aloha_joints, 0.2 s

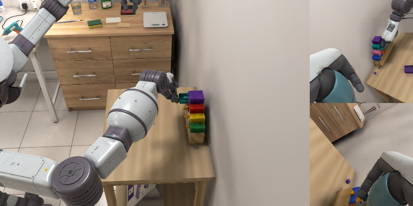R joints 137 26 -90 90 87 -45 -24, 872 120 961, 49 3 -87, 10 99 9, 1, tips 21 43 153, 24 72 155, 9 55 79. L joints 152 70 -71 87 107 -95 -10, 684 472 1209, 0 0 -100, -81 59 0, 12, tips 21 -36 153, 23 -81 155, 9 -54 93. Torso joints 238. Base. Camera 744 -831 1834, 3 72 -69, 100 -5 -1
[2.655, 1.216, -1.246, 1.525, 1.859, -1.655, -0.181, 0.10, 0.021, -0.036, 0.153, 0.023, -0.081, 0.155, 0.009, -0.054, 0.093, 2.397, 0.447, -1.565, 1.565, 1.524, -0.791, -0.425, 0.00, 0.021, 0.043, 0.153, 0.024, 0.072, 0.155, 0.009, 0.055, 0.079, 0.238, 0.000, 0.000, 0.000]

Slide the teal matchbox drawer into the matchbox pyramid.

[2.656, 1.216, -1.246, 1.525, 1.859, -1.655, -0.180, 0.10, 0.021, -0.036, 0.153, 0.023, -0.081, 0.155, 0.008, -0.054, 0.092, 2.385, 0.426, -1.553, 1.505, 1.544, -0.798, -0.478, 0.00, 0.022, 0.049, 0.151, 0.025, 0.066, 0.153, 0.009, 0.055, 0.079, 0.238, 0.000, 0.000, 0.000]
